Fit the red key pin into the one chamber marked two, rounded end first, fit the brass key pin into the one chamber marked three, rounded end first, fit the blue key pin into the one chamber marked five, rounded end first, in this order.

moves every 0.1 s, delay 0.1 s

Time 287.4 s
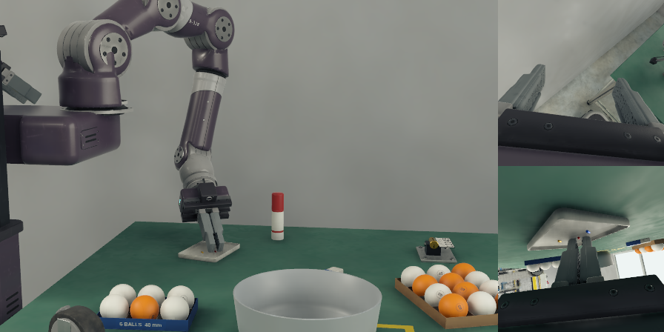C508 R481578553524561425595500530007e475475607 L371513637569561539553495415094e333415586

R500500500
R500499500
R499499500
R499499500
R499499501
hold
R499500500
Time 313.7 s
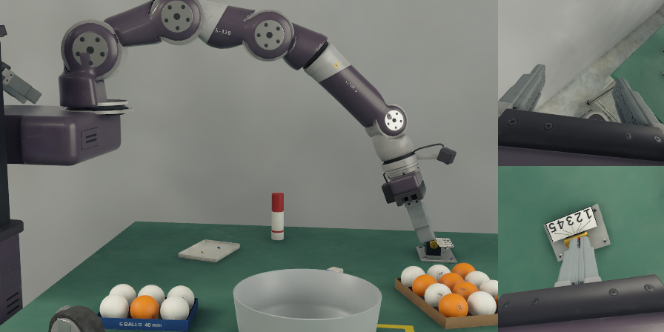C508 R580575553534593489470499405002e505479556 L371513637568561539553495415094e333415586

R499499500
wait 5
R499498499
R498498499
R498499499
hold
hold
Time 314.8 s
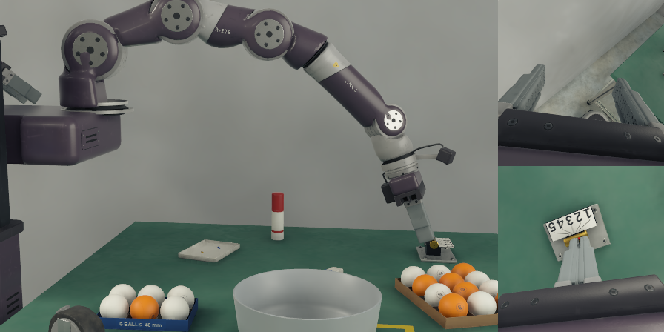C508 R580575553534593489470499405002e505479556 L371513637568561539553495415094e333415586

hold
hold
R499501500
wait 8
R499500499
R499499500
hold
hold
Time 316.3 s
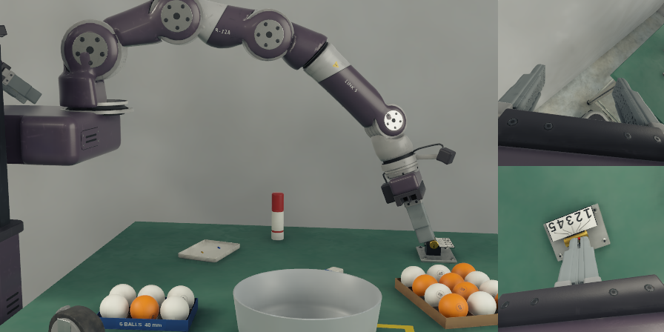C508 R580575553534593489470499405002e505479556 L371513637568561539553495415094e333415586

hold
R499500499
hold
hold
R499499500
R499498500
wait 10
R499499500
R499500500
hold
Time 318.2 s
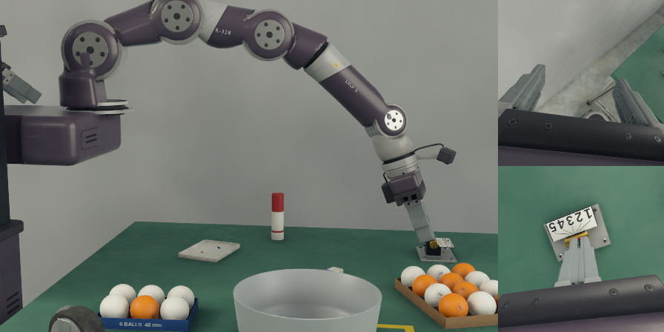C508 R580575553534593489470499405002e505480556 L371513637568561539553495415094e333415586

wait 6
R499499500500500500509
R498499500
hold
hold
R497499501
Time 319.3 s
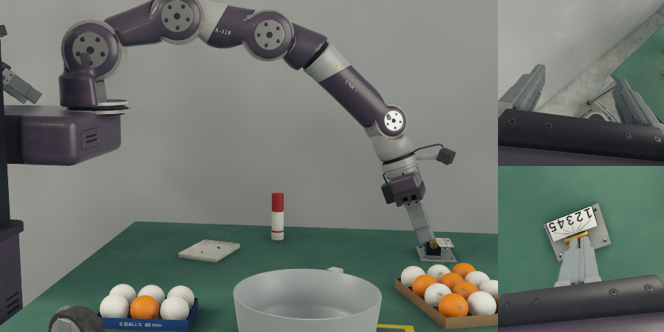C508 R580575553534593489470499405002e505479556 L371513637568561539553495415094e333415586

hold
hold
hold
R499500500
hold
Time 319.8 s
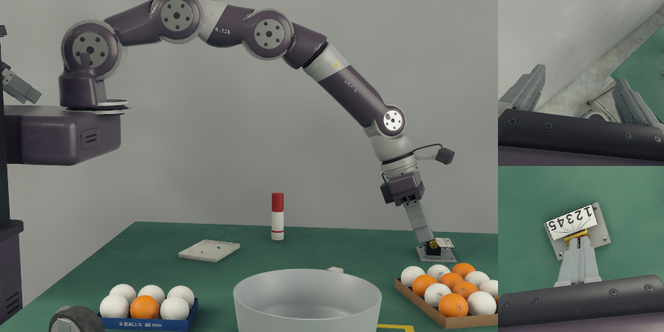C508 R580575553534593489470499405002e505479556 L371513637568561539553495415094e333415586

hold
R499499500
hold
R499499499
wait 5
R500499500
hold
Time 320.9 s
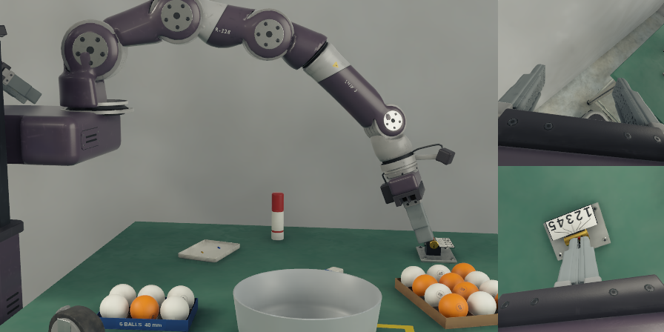C508 R580575553534593489470499405002e505479556 L371513637568561539553495415094e333415586

hold
hold
R499498500500500499510
R499498500500500499506
R499499500
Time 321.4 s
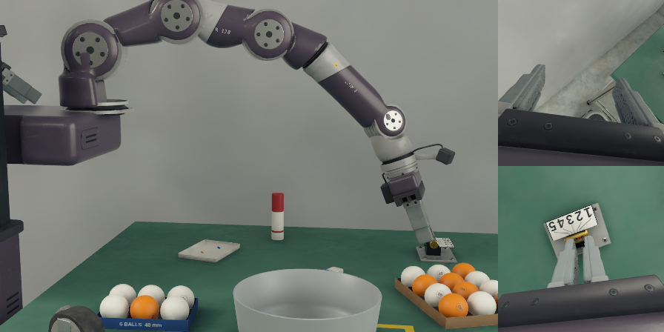C508 R580575553534593489470500405007e505479556 L371513637568561539553495415094e333415586

hold
hold
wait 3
R494491500503500500500
R487483500506499501500
R473478500508500501500
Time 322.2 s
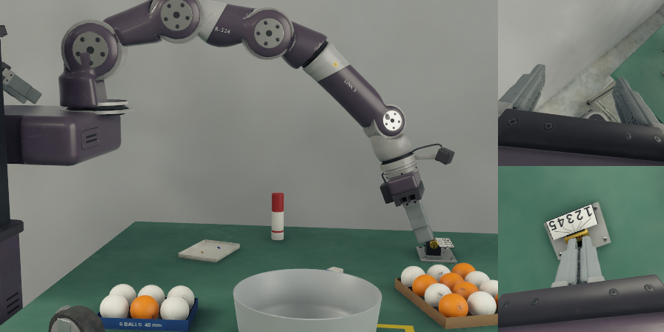C508 R578573553534594491470502405007e504474555 L371513637568562539553495415094e333415586

R460479501509501500500
R451483501507502499500
R448488501504502498500
R447492501502502496500
R447494500501503496500
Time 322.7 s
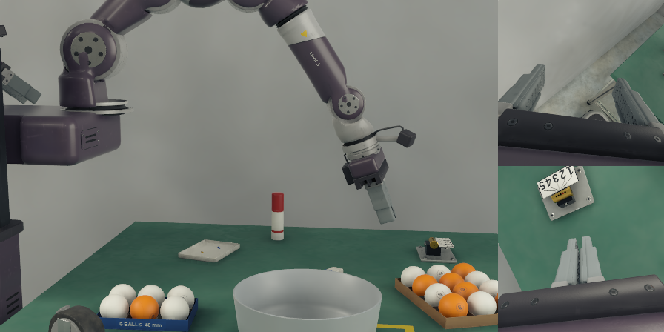C508 R556564554537593501469514406007e493453552 L371513637568561539553495415094e333415586

R446496501501503497500
R446497502502503498500
R444498502505503500500
R443499501508505503500
R442500501515510505500
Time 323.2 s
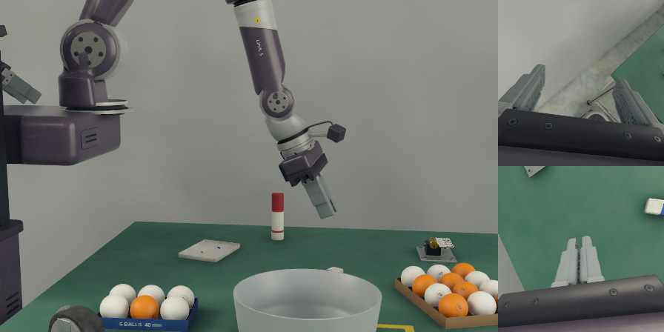C508 R528562554542591503464520409007e481443551 L371513637568562539553495415094e333415586

R443501502523514508500
R449501503528517510500
R456501503530519513500
R462501503530519515500
R465501502529519516500
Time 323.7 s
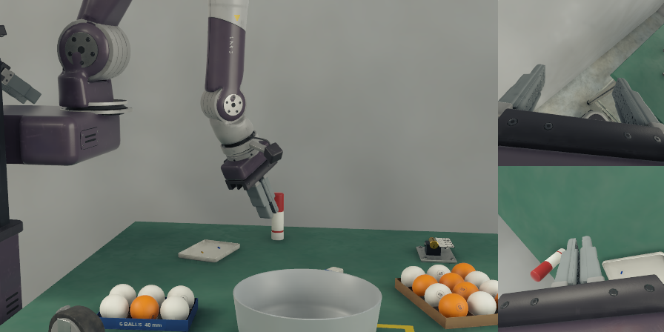C508 R502562555532589533435546439007e482442534 L371513637569561539553495415094e333415586

R467501501528518518500
R468502501528515521500
R467504501526509524500
R466506500522502527500
R468509500513492526500
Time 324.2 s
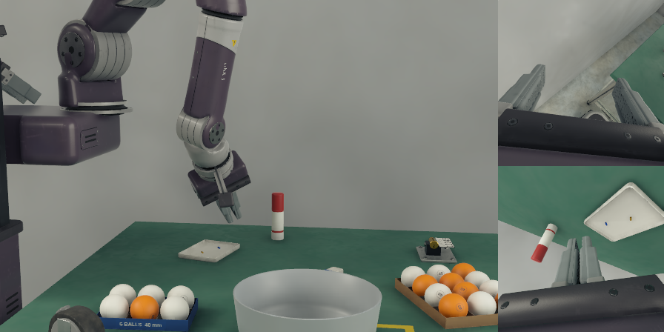C508 R485563556513573567408534481007e485454510 L371513637569561539553495415094e333415586

R473511500505483523500
R480511500499481518500
R485510500496483513500
R490510501496488508500
R495510501498492505500
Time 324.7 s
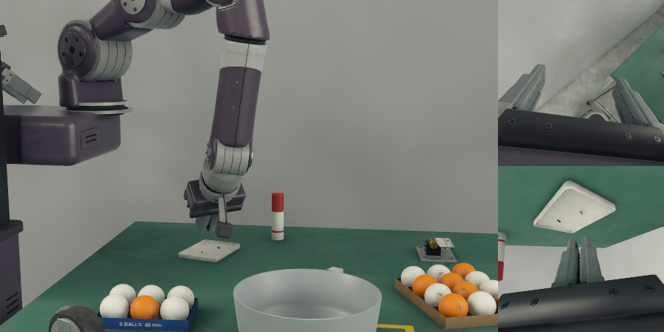C508 R474568555471567568410504458007e493461515 L371513637568561539553495415094e333415586

R497506501499496503500
hold
R499499500
hold
hold
hold
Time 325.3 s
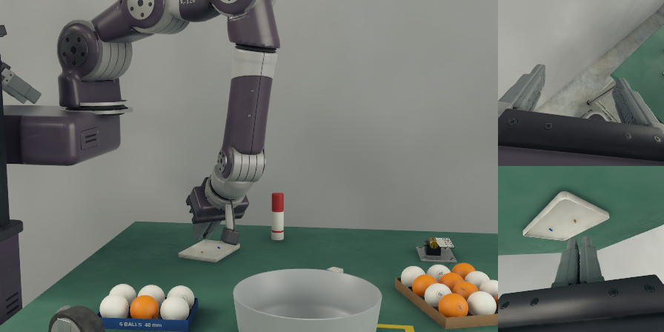C508 R473571555465567566412500453007e495463516 L371513637568561539553495415094e333415586

hold
hold
R499500501
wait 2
R499499501
hold
R499500501
R499504503500499500500
R499509505
R499510504
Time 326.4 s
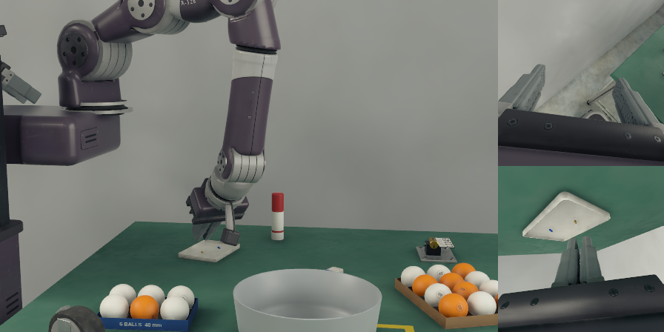C508 R473572556464567565412500452007e496465517 L371513637568561539553495415094e333415586

R499508502500500499500
R499505501
R499503501
hold
hold
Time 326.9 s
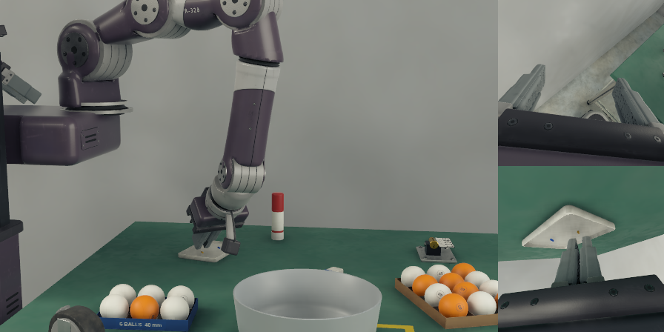C508 R473576557465567565412500452007e497468517 L371513637568561539553495415094e333415586

R499500500
hold
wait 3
R500500500
R500502500
R500502500
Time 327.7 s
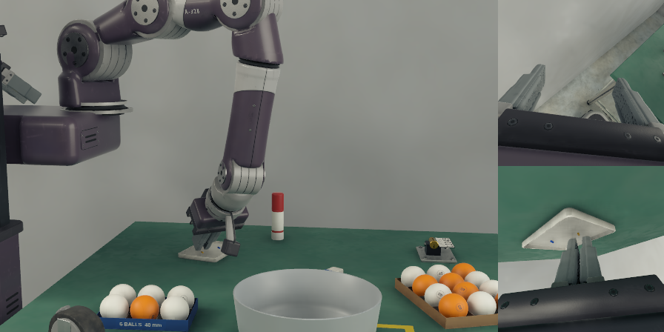C508 R473577557465567565412500452007e497469517 L371513637568561539553495415094e333415586

R499501500
R499501501
R499501501
hold
R499500500
